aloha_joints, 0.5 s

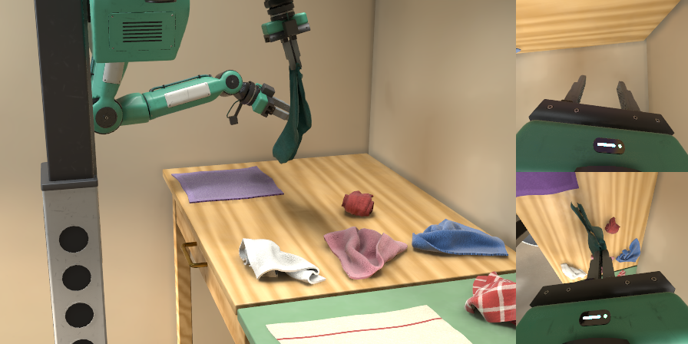R joints 90 1 -98 104 76 -92 10, 463 97 531, 24 -13 -96, 97 8 23, 4. L joints -17 1 12 117 21 -40 147, 522 325 349, 89 -3 -46, 15 96 23, 60. Torso joints 886. Base. Camera -136 -1748 846, 25 92 -30, 97 -26 0
[-0.293, 0.020, 0.208, 2.040, 0.370, -0.694, 2.560, 0.55, 1.575, 0.020, -1.716, 1.811, 1.330, -1.614, 0.166, 0.03, 0.886, 0.000, 0.000, 0.000]

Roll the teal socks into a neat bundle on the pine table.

[-0.293, 0.020, 0.209, 2.040, 0.370, -0.693, 2.560, 0.55, 1.622, 0.000, -1.730, 1.693, 1.357, -1.609, -0.272, 0.02, 0.886, 0.000, 0.000, 0.000]
